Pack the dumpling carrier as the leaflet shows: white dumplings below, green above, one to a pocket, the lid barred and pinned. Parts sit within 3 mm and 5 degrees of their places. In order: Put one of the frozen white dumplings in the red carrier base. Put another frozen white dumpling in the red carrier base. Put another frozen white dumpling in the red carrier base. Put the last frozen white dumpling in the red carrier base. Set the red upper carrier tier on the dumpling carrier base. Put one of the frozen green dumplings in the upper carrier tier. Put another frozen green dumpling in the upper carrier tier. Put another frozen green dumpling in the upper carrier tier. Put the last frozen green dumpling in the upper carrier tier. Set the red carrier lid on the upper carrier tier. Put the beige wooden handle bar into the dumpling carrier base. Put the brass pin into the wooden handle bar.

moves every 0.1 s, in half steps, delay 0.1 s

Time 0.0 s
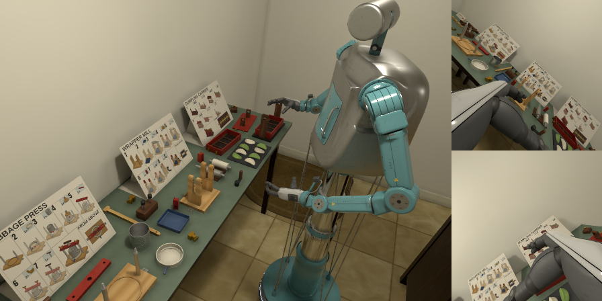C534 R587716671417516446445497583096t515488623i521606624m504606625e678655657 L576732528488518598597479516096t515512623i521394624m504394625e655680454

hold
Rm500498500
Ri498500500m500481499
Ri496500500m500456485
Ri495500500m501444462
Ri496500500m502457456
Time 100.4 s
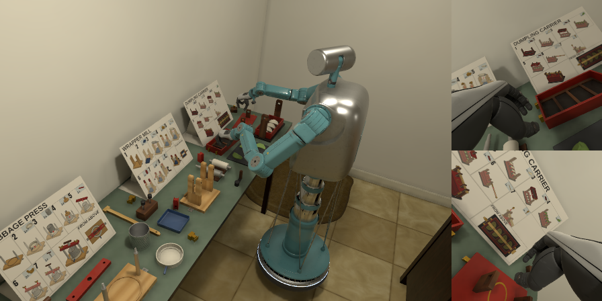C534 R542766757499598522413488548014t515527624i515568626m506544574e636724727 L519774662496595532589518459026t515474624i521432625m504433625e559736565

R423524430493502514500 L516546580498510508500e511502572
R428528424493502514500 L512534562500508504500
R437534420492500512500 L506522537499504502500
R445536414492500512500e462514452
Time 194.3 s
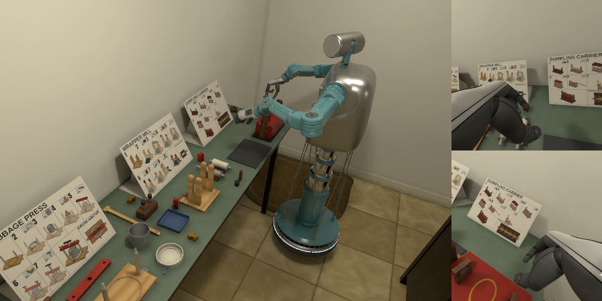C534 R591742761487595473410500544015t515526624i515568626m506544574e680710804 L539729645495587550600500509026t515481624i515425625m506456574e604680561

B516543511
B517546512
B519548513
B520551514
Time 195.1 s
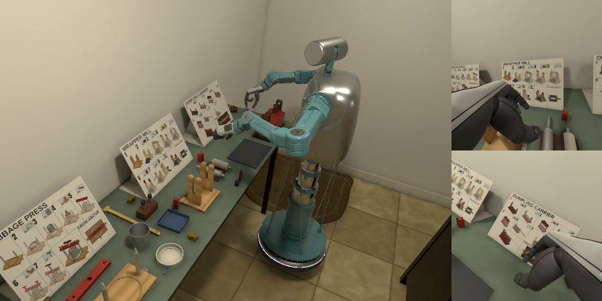C534 R551742718489595472407500536015t515526624i515568626m506544574e632710766 L508729598491587549598500518026t515481624i515425625m506456574e579680517

B524563516
B524564517
B524565518
B525567518
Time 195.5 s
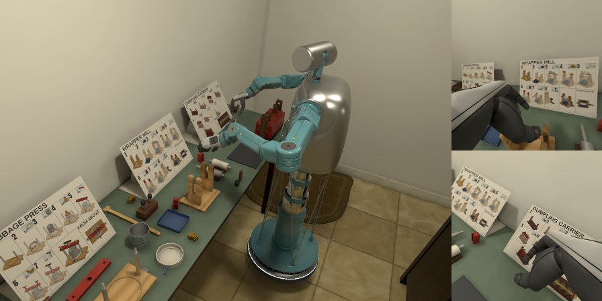C534 R531742694490595471405500532015t515526624i515568626m506544574e613710748 L493729572489587549598500522026t515481624i515425625m506456574e569680498

B526568518
B526569518
B526569518
B526569518
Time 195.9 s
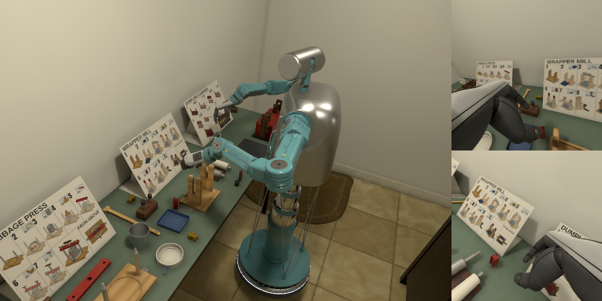C534 R505742659492595471403500526015t515526624i515568626m506544574e580710715 L475729535486587548596500528026t515481624i515425625m506456574e554680462

B526569518
B526570519
B526570519
B526569518
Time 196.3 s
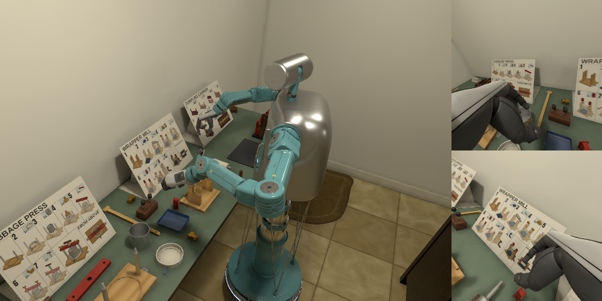C534 R486742630494595470402500521015t515526624i515568626m506544574e561710693 L462729505483587547594500533026t515481624i515425625m506456574e546680439

B525567517
B525566517
B525565518
B524564517
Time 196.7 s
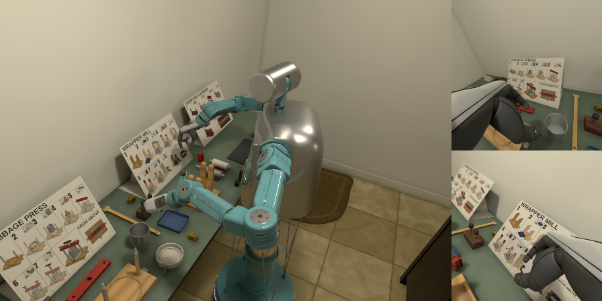C534 R464742592495595470401500515015t515526624i515568626m506544574e532710656 L448729466481587546592500539026t515481624i515425625m506456574e534680402

B523562516
B522560516
B522558516
B521556515
